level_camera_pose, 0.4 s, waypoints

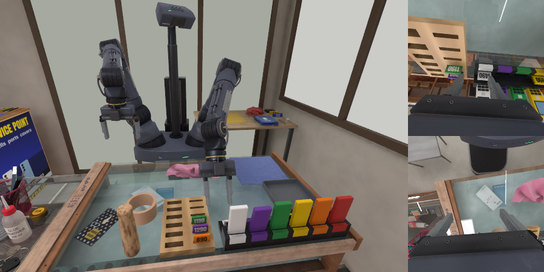R -320 304 690, 0 100 0, 100 0 8, 110. L 53 411 449, 8 82 -57, 99 0 14, 56. Base. Camera 1405, 1 40 92, 100 -2 0
R420576423500600500600500508110 L513603362508582443599500514056 B500500500

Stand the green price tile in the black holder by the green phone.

R420576422500600500600500508110 L498603359508582444599500513056
